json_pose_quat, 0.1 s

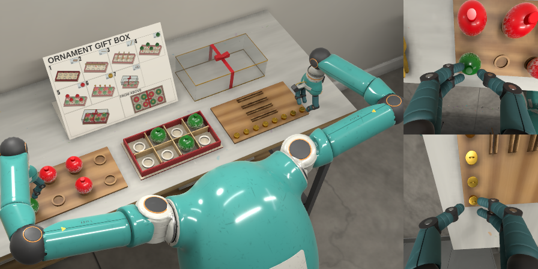R 373 -501 50, 2 0 -100, 100 -1 2, 23, tips 0 -21 145, 12 20 146, -12 19 146. L 403 508 90, 0 3 -100, 0 -100 -3, 23, tips 0 20 146, 12 -20 147, -12 -19 147. Base. Camera -585 524 1543, 53 -33 -79, -47 -88 5
{"right": {"position": [0.373, -0.501, 0.050], "rotation": [0.007, 0.710, 0.704, 0.006], "gripper": 0.023, "thumb": [0.000, -0.021, 0.145], "index": [0.012, 0.020, 0.146], "middle": [-0.012, 0.019, 0.146]}, "left": {"position": [0.403, 0.508, 0.090], "rotation": [0.017, -1.000, 0.001, 0.000], "gripper": 0.023, "thumb": [0.000, 0.020, 0.146], "index": [0.012, -0.020, 0.147], "middle": [-0.012, -0.019, 0.147]}, "base": [0.000, 0.000, 0.000]}

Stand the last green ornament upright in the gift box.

{"right": {"position": [0.373, -0.502, 0.050], "middle": [-0.012, 0.020, 0.147]}, "left": {"position": [0.404, 0.508, 0.081], "rotation": [0.017, -1.000, 0.000, 0.000], "gripper": 0.011, "thumb": [0.000, 0.015, 0.146], "index": [0.012, -0.014, 0.147], "middle": [-0.012, -0.014, 0.147]}}
